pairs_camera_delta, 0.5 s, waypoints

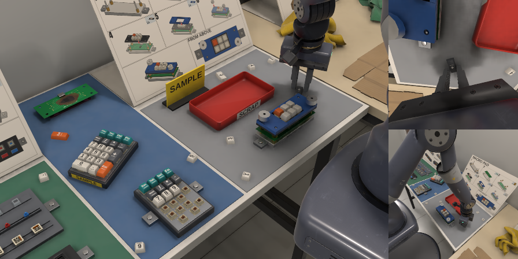R 262 -111 1118, 4 68 74, -93 -23 27, 19. Base. Camera 1477, 0 -75 -66

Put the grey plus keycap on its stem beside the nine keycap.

position x=+0 y=+2 z=+1 rotation rx=+0.1 ry=+0.1 rz=+0.1 grip=-6
